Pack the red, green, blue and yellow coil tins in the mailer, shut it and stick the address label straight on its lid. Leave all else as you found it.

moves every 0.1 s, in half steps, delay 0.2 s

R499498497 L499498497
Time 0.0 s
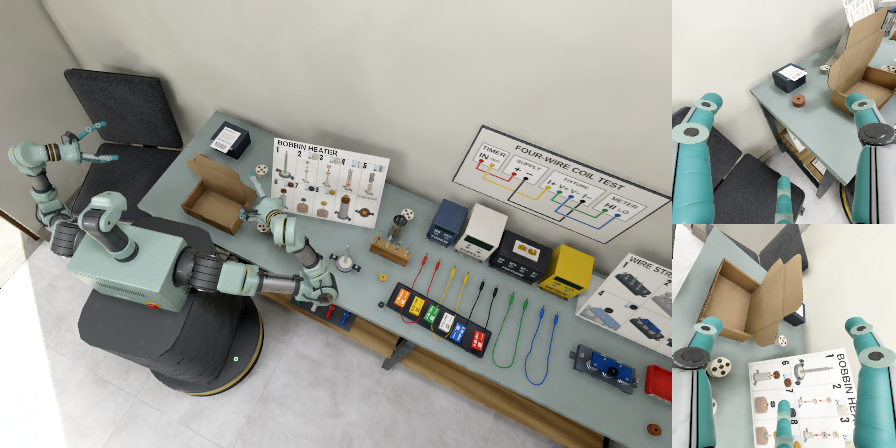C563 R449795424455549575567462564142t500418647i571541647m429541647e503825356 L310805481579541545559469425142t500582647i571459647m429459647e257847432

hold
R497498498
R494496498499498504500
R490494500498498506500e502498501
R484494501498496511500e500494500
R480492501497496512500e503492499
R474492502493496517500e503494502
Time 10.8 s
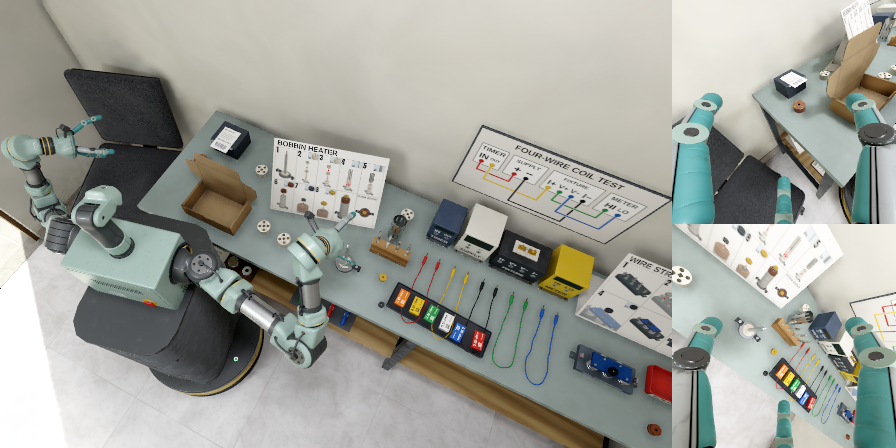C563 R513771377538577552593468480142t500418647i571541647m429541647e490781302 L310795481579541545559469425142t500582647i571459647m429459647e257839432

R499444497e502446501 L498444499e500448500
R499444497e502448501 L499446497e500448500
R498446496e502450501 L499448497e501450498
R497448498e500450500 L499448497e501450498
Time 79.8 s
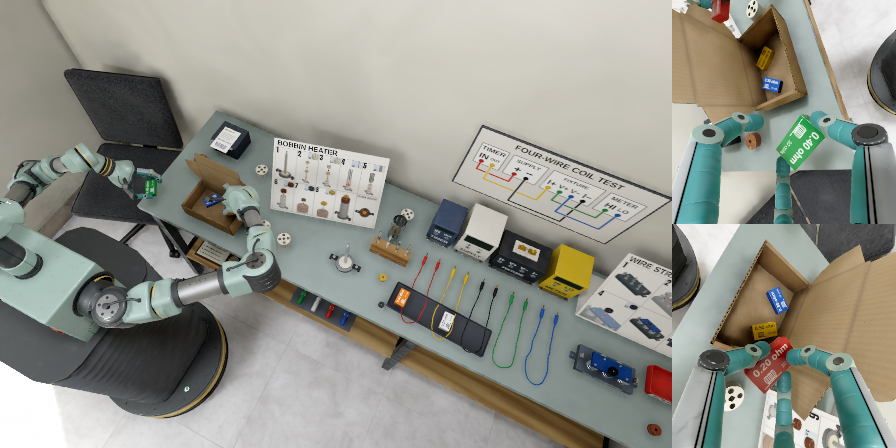C563 R421819438464579550548469582027t500473646i510506642m477514647e461751343 L351817450561579510475531408062t500541647i529483645m464478647e254806448

R504498512 L557490512496502502500t500492498i503498501m507512498
L578494517t500494499i506497502m505511499
R499498502 L589498519t500495499i507496502m503509499
L591500519t500496499i506497501m503507499e599508505
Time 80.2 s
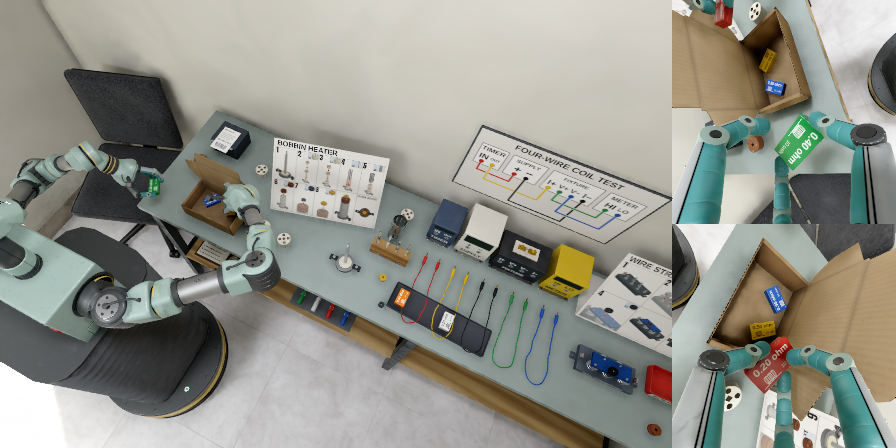C563 R422819439464579550548469582027t500473646i510506642m477514647e460752344 L355816451561579508474530408057t500540647i523486644m465476647e259805450

Rm511486493 L588500517e593510498
L580502514501498498500t500495499i501499500m506507498
L569500513t500491499i496502499m510510498
L558500511504498498500t500487498i491505498m515512496
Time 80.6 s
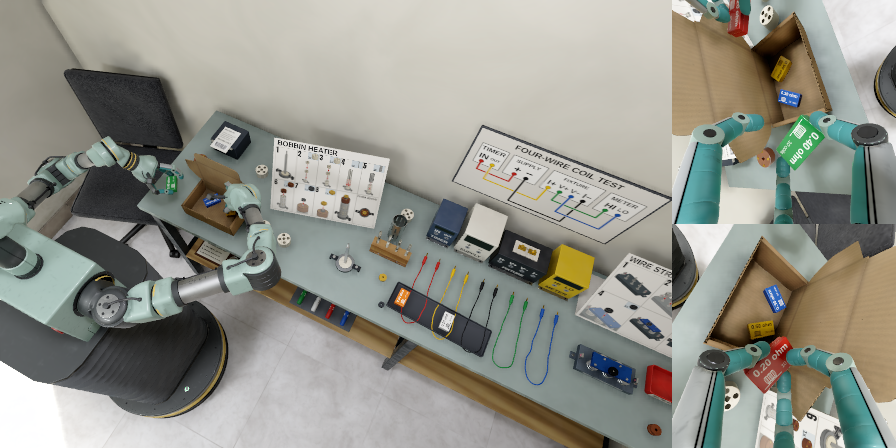C563 R422819440464579550548469582027t500473646i510506642m477514647e460752345 L371817455560580508473529408064t500542647i530483646m463478647e275806451

Ri499499499m512485493 L546500510t500486497i490506497m516513495
L536500508t500488497i495503498m513513496
L521498505501498498500t500491498i502499500m507513497
Rt501512496 Lt500493499i506497502m504512499
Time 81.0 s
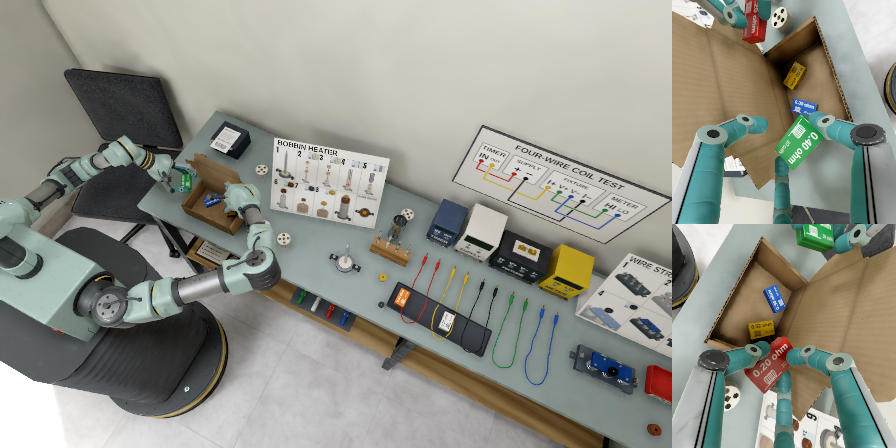C563 R422819440464579550548469582027t500473646i510506642m477514647e460751345 L382817457560579509474530408057t500540647i523486644m466476647e286806450

Rm513485492 Lt500495499i507496502m502510499
Lt500496499i506497502m503508499
Li505497501m503506499
Lt500494499i502499501m506507499
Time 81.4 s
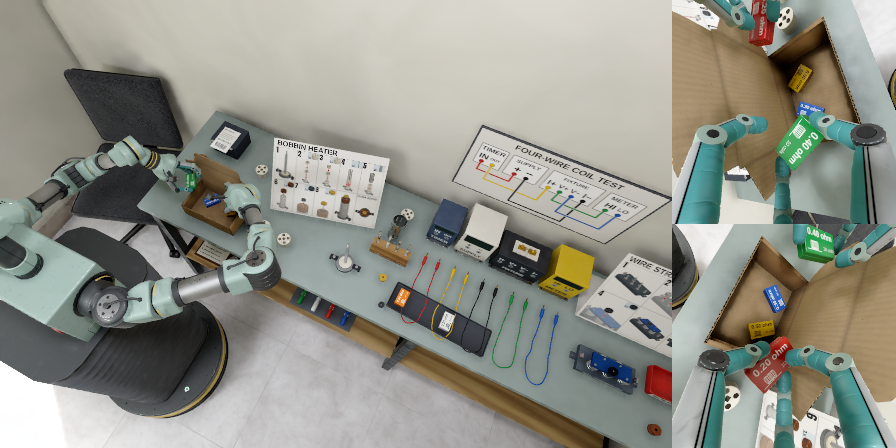C563 R422819440464579550548469582026t500473647i509505641m477514647e460752345 L385818458561579510475531408060t500541647i526485645m464477647e288806450

R506498495m511485493 L505504493t500491498i496502499m511510497
R522498486 L519514484t500488497i492505497m514512496
R540498477 L536528472500498500500i492505497
R557496466 L553540461t500490498i497502499m511512497e555532470
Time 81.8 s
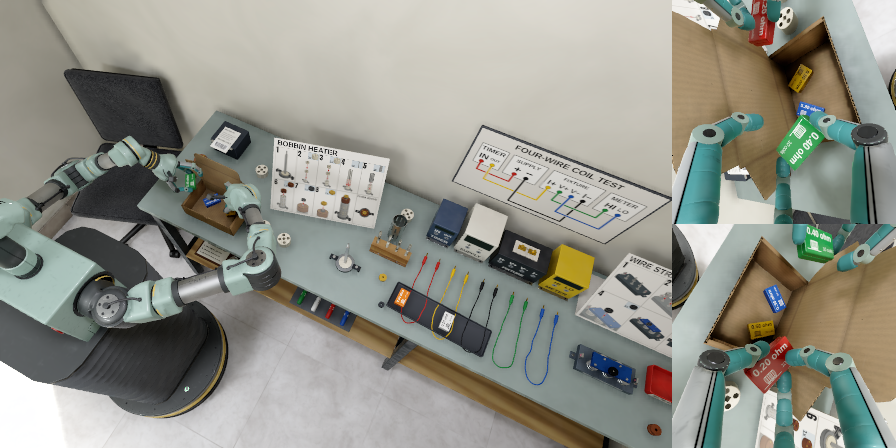C563 R422819440464579550548469582026t500473647i509505641m478513646e460752344 L385818457561579510475531408063t500541647i530483646m464478647e289806450

R565496462 L568550457499496502500t500492499i502499501m507512498e566538460
R565496462 L580558458500496500500t500494499i505497502m505511499e574540452
R560496469 L583560464500496500500t500495499i506496502m503509499
R552498473 L580558472501496498500t500495499i505497501m503507499
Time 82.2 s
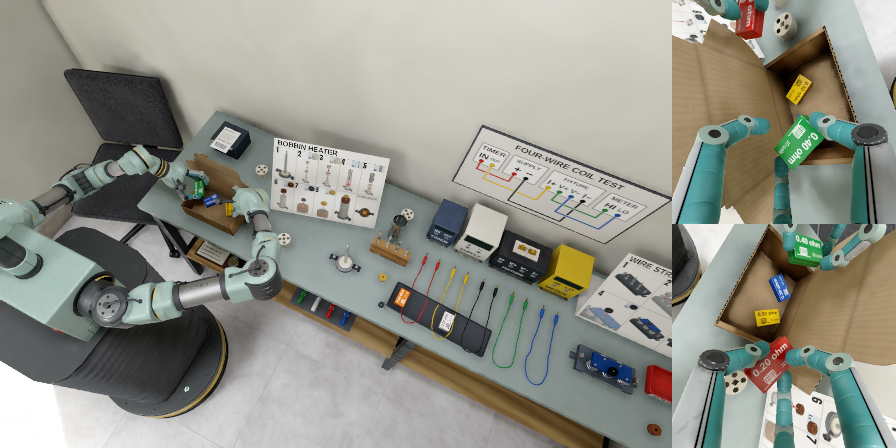C563 R431819435464579550548469582026t500473647i509505641m478513646e462754338 L393824452560579510476530408057t500541646i523487644m466476647e296811446

R545498477 L570556480m504507499
R535498480 L555554487501496498500t500492499i499501500m508509498
R525496485 L542552492t500489498i494504498m513512496
L527550496t500487498i491505498m515513496
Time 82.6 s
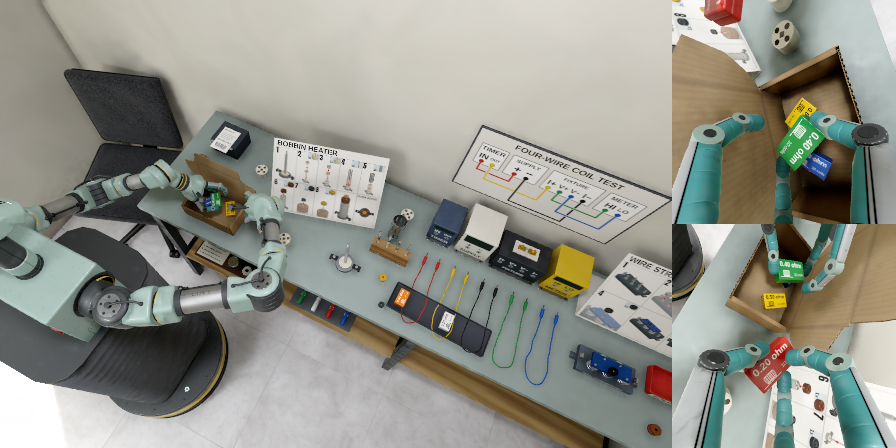C563 R441819430464579551548469582026t500473647i509505641m478513646e463756331 L407835447560579511478530407063t500542647i529483645m464477647e307816438

L516542501t500488497i494503498m513513496
L509534501t500491498i499500500m509513497
L504524501t500495499i502499500m504506499
Rm510485494 Lt500501500m500501500
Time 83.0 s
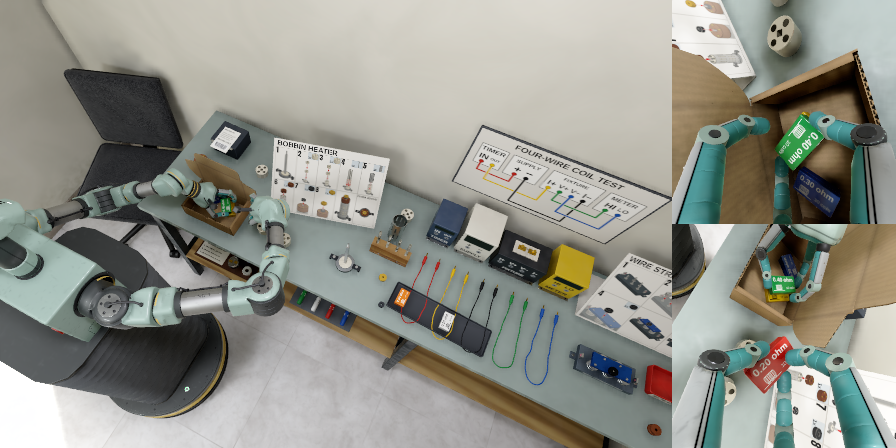C563 R444819429464579551548469582026t500473647i509505641m478513646e463757330 L414844446560579512479530407056t500540647i523487644m466476647e311819433

Lt500501500i503499500m498500500
Lt500503500i503498501m497499500
Lt500503500i504498501m497499500
Lt500508500i512493502m493497500
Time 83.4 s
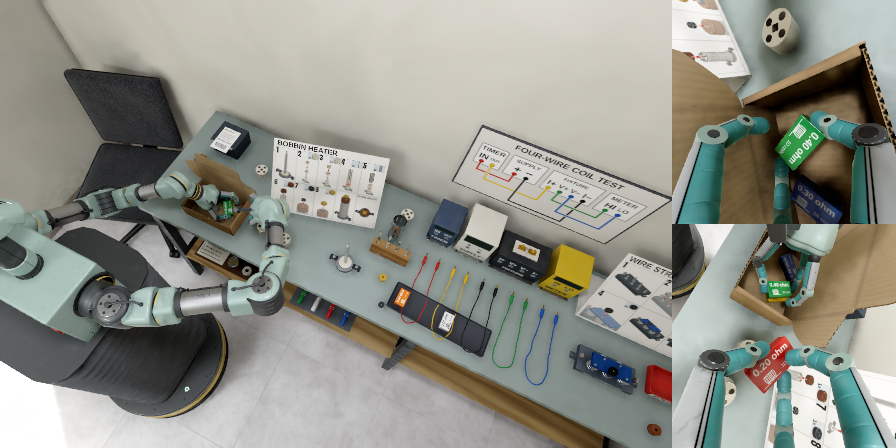C563 R444819429465579550548469582026t500473647i509505641m477513647e463757330 L415847447560579512479530407060t500542647i524486644m464476647e312820432

Li515491502m493498500
Lt500504500i513492501m496500500
Li508495501m498501500
Li504497500
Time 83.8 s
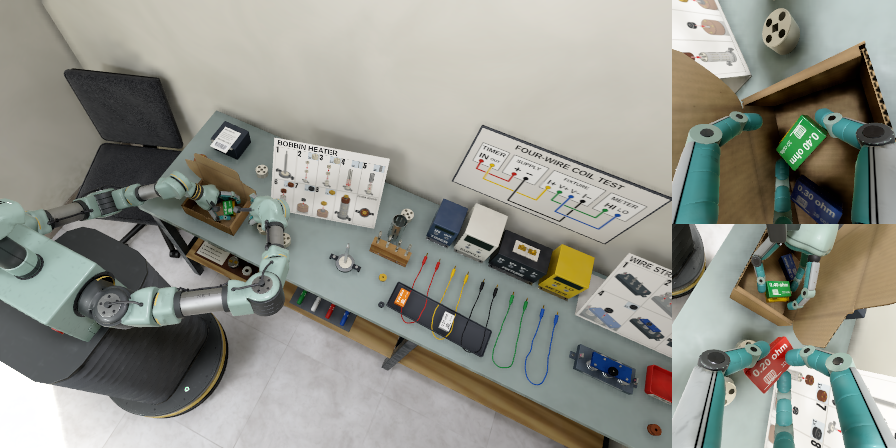C563 R444819429465579550548469582026t500473647i509505641m477513647e463757330 L415847447560579512479530407076t500549647i534480646m458474647e312820432

Rt501512495i501501500m510486494
hold
Li501500500
Rt501513495i499499500m511484493
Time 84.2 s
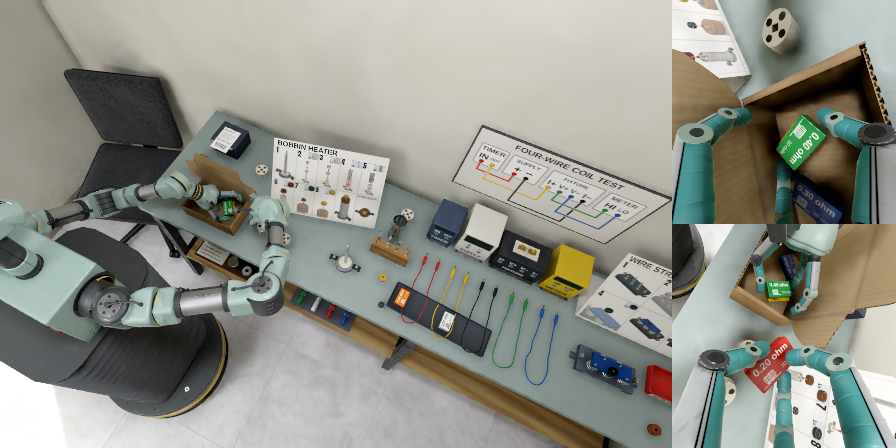C563 R444819429464579550548469582027t500473646i510505641m477514647e463757330 L415847447560579512479530407084t500550647i542475646m457475647e312820432

Rt501515494i497498499m513483492
Rt501516494i496498498m514482491
Rt501515494m514483491 L497494498
Rt501514495i499500500m513483492 L494484498
Rt501513495i501501501m512484493 L489468498
Rt501513495i502501501m511484493 L485448497
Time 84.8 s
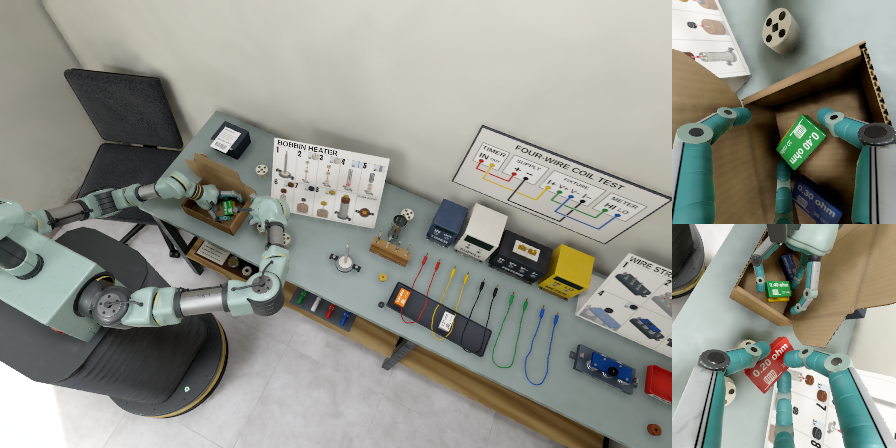C563 R444819429464579550548469582024t500474646i507504639m477514647e463757330 L415847447560579512479530407084t500550647i543475646m457475647e312820432

Rt501512495i502501501 L479432495
Ri502501501m510485494 L465418498503502499500
Rt501512496 L450410502503504499500
Rt501512495m511485493 L432410507503506499500
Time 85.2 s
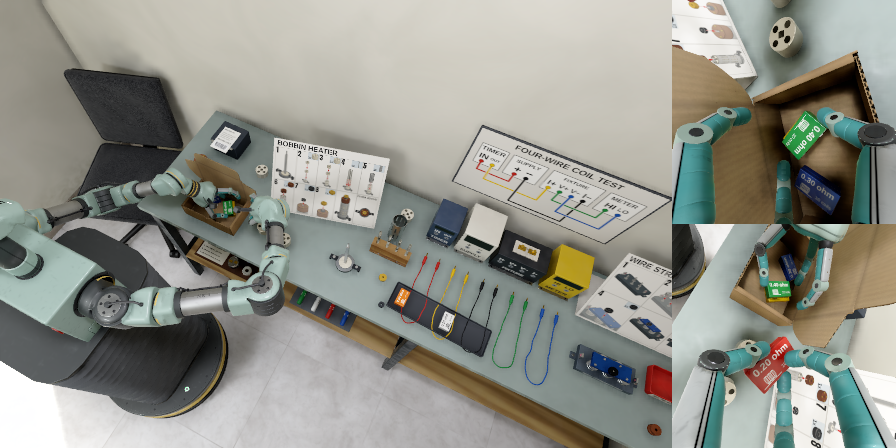C563 R444819429464579550548469582025t500473646i508505640m477514647e463757330 L413840446560579512479530407084t500550647i543475646m457475647e311818434

Rt501513495i500499500m512484493 L419418515500506500500
L418428521
L424436526500504500500
L435442528
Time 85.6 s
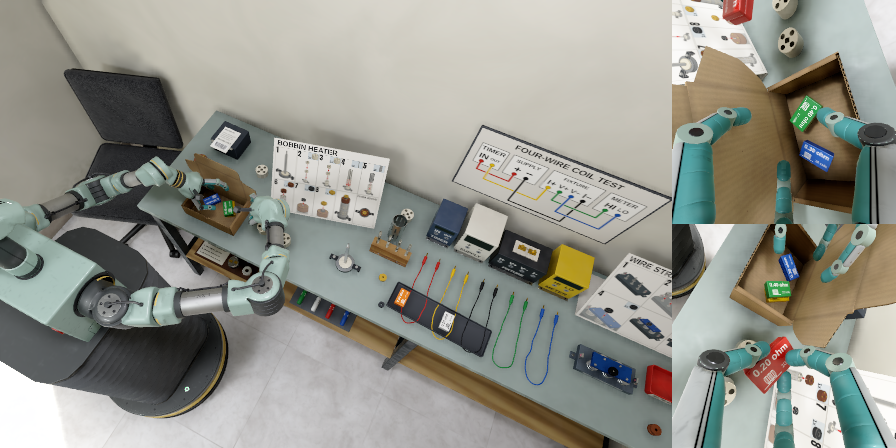C563 R444819429464579550548469582026t500473646i509505641m477514647e463757330 L403826447561578512477532408084t500550647i543475646m457475647e305813441

L444448529
L452456531499502502500
L458462529
Rt501512495i500501500m511485493 L466470525
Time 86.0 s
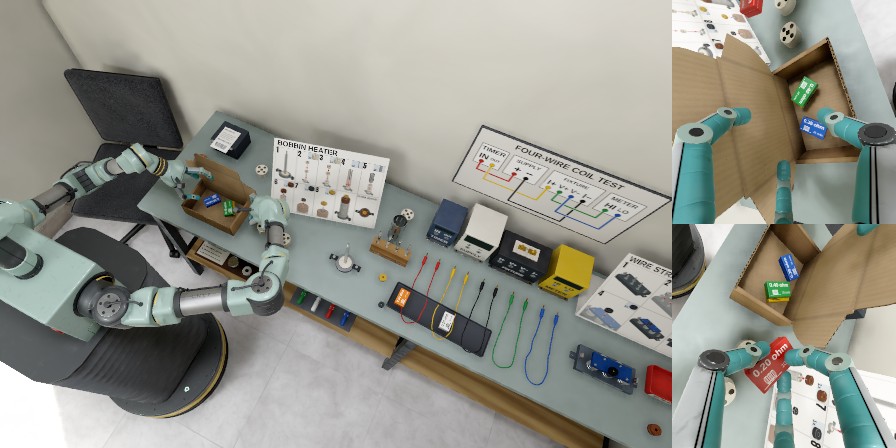C563 R444819429464579550548469582026t500473646i509505641m477514647e463757330 L392816452561578511476532409084t500550647i543475646m457475647e296807448

R496498499 L473476518e486486510
R482502505 L482484512e493496503
R465508512500502500500
R444514522t501513495i499499499m512484492
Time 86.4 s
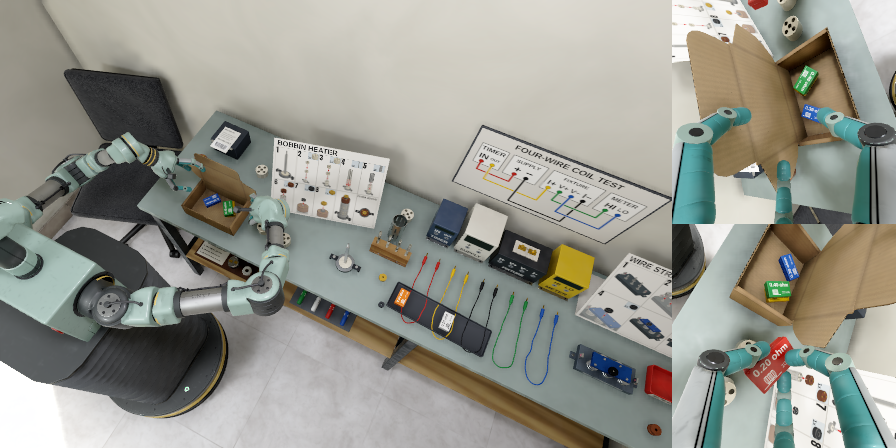C563 R444819429465579550548469582026t500473646i509505641m477514647e463757330 L386811457561579511475532409084t500550647i543475646m457475647e291802452

R429518529500504500500t501514495i498499499m513483492
R412524537501504498500t501514495e490492561 L497498498
R399530545501506498500e485488575
R388536550e477484593
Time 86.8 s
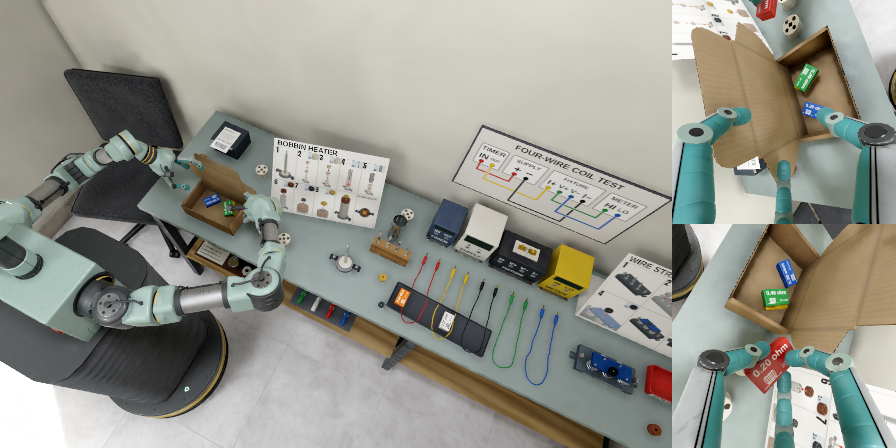C563 R437821432465579551549469582025t500473646i508505640m477514647e463757334 L385810458561579510475532409084t500550647i543475646m457475647e290802452

R383538554502504501500e472492602
R385538555t501513495i502501501m511484493
R392536555500502500500
R402534554t501512495m510485493
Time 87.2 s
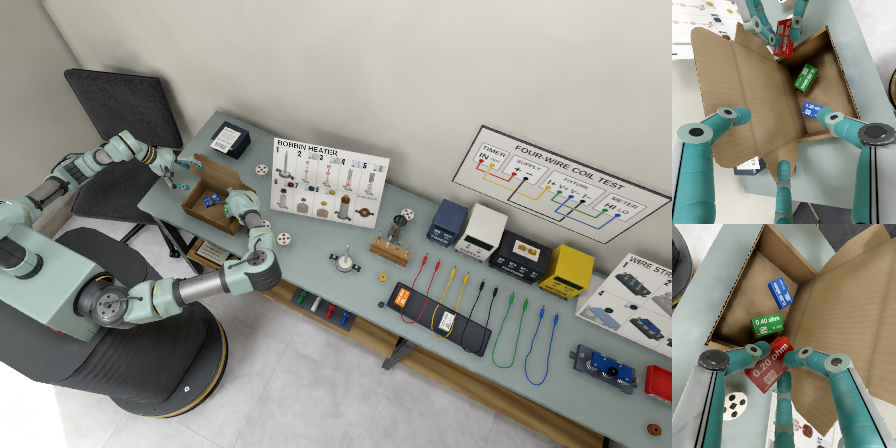C563 R420828440467579552551469580025t500473646i507504640m477514647e460754347 L385810458561579510475532408084t500550647i543475646m457475647e290802452

R412530554500500500500
R423530549500498500500m511484493
R434530547t501514494i499499499m513483492
R450536538500498500500t501515494i498498498m514483491
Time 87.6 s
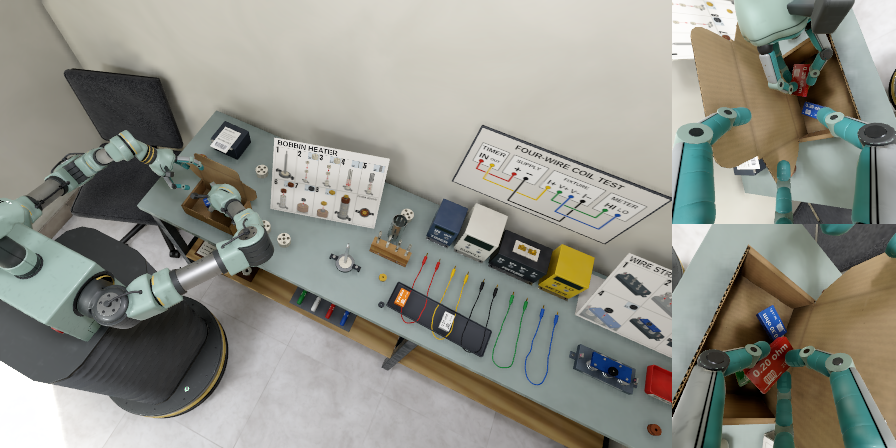C563 R403834450467579552552469580026t500474646i509505641m477514647e453755364 L385810458561579510475532409084t500550647i543475646m457475647e291802452

R464542528t501515494i497498498m515482491
R478544519500498500500t501515494
R487540513t501515494m516482491
R492532509e485526519
